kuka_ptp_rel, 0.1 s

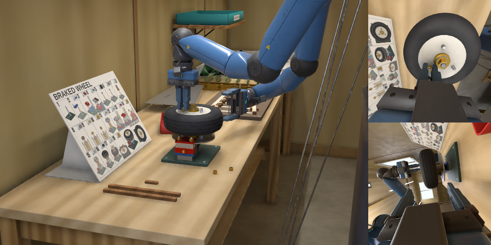R joints 47 1 63 80 -110 -27, 389 -243 129, 41 91 0, 0 0 -100, 88. L joints -30 24 83 0 -107 -70, 508 -33 178, 0 0 -100, -98 18 0, 12. Torso joints 817. Camera 179 1456 556, 21 -94 -28, -98 -21 -1

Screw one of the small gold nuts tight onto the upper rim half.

L: PTP_REL {A1 0.10, A2 0.07, A3 -0.13, A4 0.10, A5 -0.08, A6 -11.79}
L: GRIP(0.0)
